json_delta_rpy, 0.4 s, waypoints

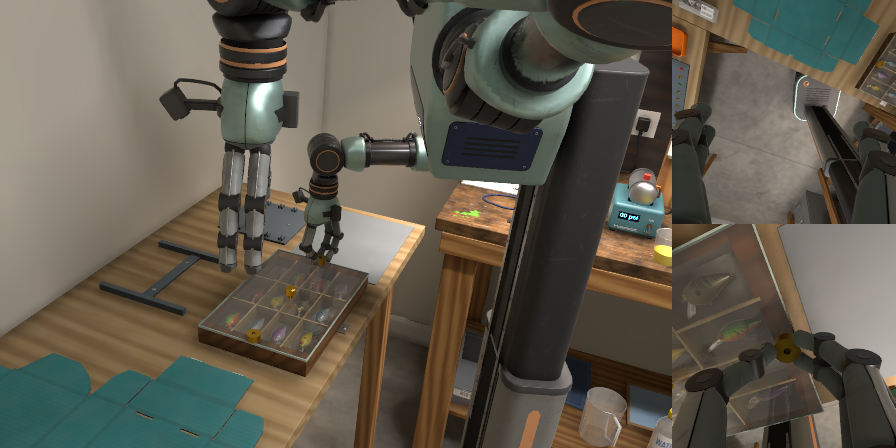R 259 -302 54, 0 0 -100, -62 -78 0, 14, tips 0 -15 144, 12 16 146, -12 16 145. L 313 327 461, 0 0 -100, 0 -100 0, 126, tips 0 75 145, 12 -74 147, -12 -74 147. Base. Camera 230 903 763, 0 -89 -46, -100 -3 7

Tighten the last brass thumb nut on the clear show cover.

{"right": {"position": {"x": 1.5, "y": -0.4, "z": 0.4}, "rotation": {"roll": -0.1, "pitch": 0.1, "yaw": -28.2}, "grip": 0.01, "thumb": {"thumb_x": 0.0, "thumb_y": -1.0, "thumb_z": 0.0}, "index": {"index_x": 0.0, "index_y": 1.2, "index_z": 0.1}, "middle": {"middle_x": 0.0, "middle_y": 1.2, "middle_z": 0.1}}, "base": {"forward": 0.0, "left": -0.2, "turn_left": 0.0}}
